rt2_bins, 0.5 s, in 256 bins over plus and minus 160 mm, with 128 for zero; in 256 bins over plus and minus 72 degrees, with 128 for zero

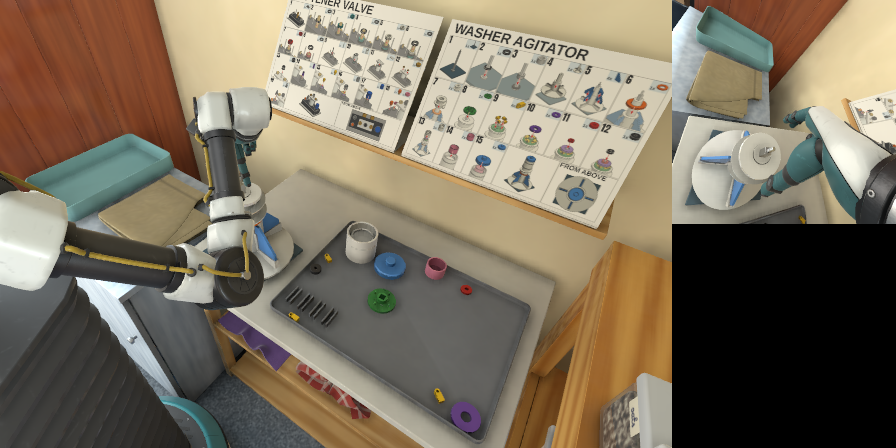R 482 -320 303, 1 0 -100, 84 55 1, 96, tips 16 -11 123, 24 106 124, 7 106 125, -10 41 66, -21 39 59. Base. Camera -237 -586 820, 73 3 -68, 7 -100 3

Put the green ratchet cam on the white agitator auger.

0 129 129 127 128 128 128 0 128 128 128 128 128 128 128 128 128 128 128 128 128 128 128 128 128 128
